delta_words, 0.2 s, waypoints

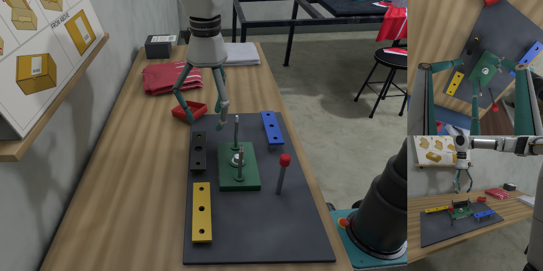R -2 386 528, 1 100 -1, 100 -1 -1, 69, tips 0 -41 199, 36 20 199, -35 20 199. Camera 542, -2 64 77, 100 4 0

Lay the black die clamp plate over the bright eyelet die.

R left 19 down 61 away 8 tipaway 0 open 1i500500500m500500500
